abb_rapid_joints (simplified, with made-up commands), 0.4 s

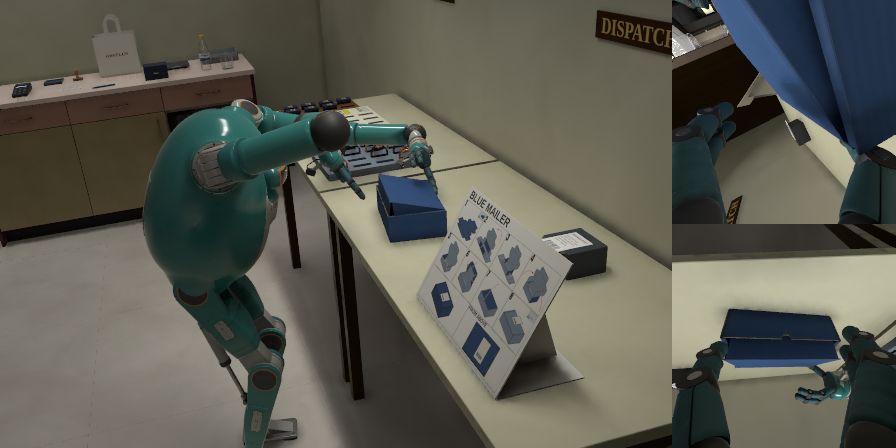R joints 118 54 -83 140 70 -77 11, 383 -30 151, 48 19 -86, -28 96 5, 126, tips 0 -73 146, 12 72 147, -12 72 147. L joints 71 45 -41 58 137 -70 -109, 610 82 114, 1 -96 -27, 43 25 -87, 111, tips 0 65 145, 12 -63 147, -12 -63 147. Torso joints 448. Base. Camera 364 -1896 879, -2 91 -41, 100 -2 -9
T_ROB_R: MoveAbsJ [118.3,54.1,-82.7,139.9,70.3,-77.1,11.5], v10, fine, tool0;
T_ROB_R: g_MoveTo 126.1;
T_ROB_R: Set_thumb [0.0,-73.3,145.6];
T_ROB_R: Set_index [11.5,71.5,147.0];
T_ROB_R: Set_middle [-11.5,72.0,147.0];
T_ROB_L: MoveAbsJ [71.4,44.7,-41.4,57.9,136.8,-70.2,-109.2], v10, fine, tool0;
T_ROB_L: g_MoveTo 111.3;
T_ROB_L: Set_thumb [0.0,65.0,145.4];
T_ROB_L: Set_index [11.5,-63.3,147.0];
T_ROB_L: Set_middle [-11.5,-63.4,147.0];
Set_torso [448.1];
Set_base [0.0,0.0,0.0];

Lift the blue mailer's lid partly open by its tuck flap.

T_ROB_R: MoveAbsJ [117.9,55.0,-82.1,140.0,70.7,-77.2,14.0], v20, fine, tool0;
T_ROB_R: Set_thumb [0.0,-73.8,145.7];
T_ROB_R: Set_index [11.5,72.2,147.1];
T_ROB_R: Set_middle [-11.5,72.4,146.8];
T_ROB_L: MoveAbsJ [71.6,44.4,-41.6,57.4,136.8,-70.4,-108.8], v10, fine, tool0;
T_ROB_L: g_MoveTo 111.4;
T_ROB_L: Set_thumb [0.0,64.9,145.5];
T_ROB_L: Set_index [11.5,-63.7,146.9];
T_ROB_L: Set_middle [-11.5,-63.6,146.9];
